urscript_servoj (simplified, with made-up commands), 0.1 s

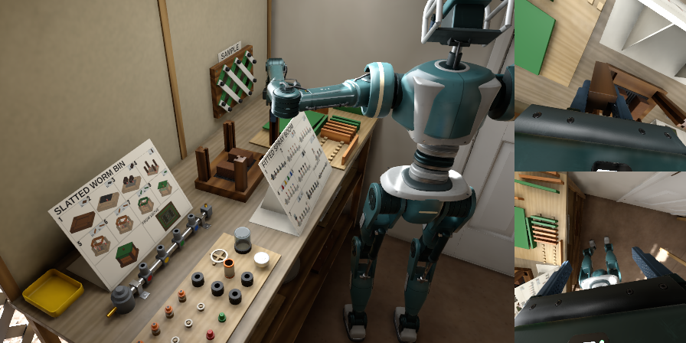R joints 143 25 -112 88 -43 96 -123, 404 -103 1333, 0 0 -100, 0 -100 0, 110. L joints 84 119 -85 114 -87 89 -103, 217 554 1068, 1 0 -100, -99 15 -1, 36. Torso joints 490. Base. Camera -1196 510 1835, 80 7 -59, 7 -100 -1
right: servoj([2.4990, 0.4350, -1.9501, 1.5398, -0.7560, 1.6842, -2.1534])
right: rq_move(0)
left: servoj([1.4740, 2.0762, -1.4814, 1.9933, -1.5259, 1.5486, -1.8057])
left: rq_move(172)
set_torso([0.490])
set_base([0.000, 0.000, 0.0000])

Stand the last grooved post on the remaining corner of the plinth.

left: servoj([1.4625, 2.1436, -1.4989, 1.9389, -1.5224, 1.5334, -2.0589])
left: rq_move(254)
set_base([0.000, 0.000, -0.0001])
